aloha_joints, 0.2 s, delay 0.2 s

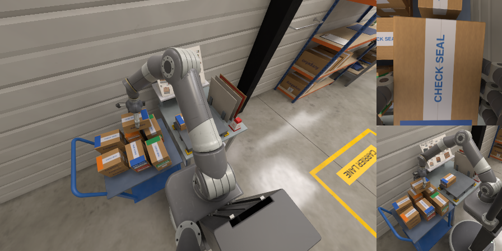R joints 5 46 31 90 -24 50 13, 657 239 295, 4 26 -96, 100 -5 3, 110, tips 0 -71 176, 30 63 178, 0 63 178, -30 63 178. Torso joints 842. Base. Camera 6 127 1000, 51 -24 -82, -42 -91 0
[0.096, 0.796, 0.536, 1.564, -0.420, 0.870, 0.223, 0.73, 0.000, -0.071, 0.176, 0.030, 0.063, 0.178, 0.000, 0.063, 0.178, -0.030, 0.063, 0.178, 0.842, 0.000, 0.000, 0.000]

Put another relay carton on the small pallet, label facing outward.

[0.356, 0.741, 0.578, 1.674, -0.406, 0.880, -0.004, 0.63, 0.000, -0.045, 0.176, 0.030, 0.049, 0.178, 0.000, 0.048, 0.178, -0.030, 0.047, 0.178, 0.842, 0.000, 0.000, 0.000]
